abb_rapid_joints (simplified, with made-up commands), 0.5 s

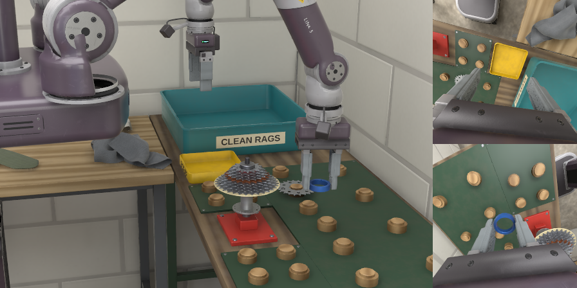R joints -3 45 29 77 0 29 -73, 497 -163 164, 0 0 -100, -97 24 0, 41. L joints 23 26 25 104 0 25 -24, 394 333 249, 0 0 -100, 0 100 0, 94. Torso joints 889. Base. Camera -35 -1293 670, 26 91 -33, 96 -28 0
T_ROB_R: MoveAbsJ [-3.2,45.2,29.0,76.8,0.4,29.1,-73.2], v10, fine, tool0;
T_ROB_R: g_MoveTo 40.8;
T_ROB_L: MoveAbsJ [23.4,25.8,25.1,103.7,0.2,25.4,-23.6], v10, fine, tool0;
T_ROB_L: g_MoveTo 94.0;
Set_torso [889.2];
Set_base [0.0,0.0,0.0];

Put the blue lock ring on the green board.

T_ROB_R: MoveAbsJ [-0.6,61.6,28.3,64.8,-0.6,25.3,-15.0], v200, fine, tool0;
T_ROB_R: g_MoveTo 27.9;
T_ROB_L: MoveAbsJ [23.4,25.8,25.0,103.7,0.1,25.4,-23.5], v10, fine, tool0;
Set_base [0.1,0.1,0.0];
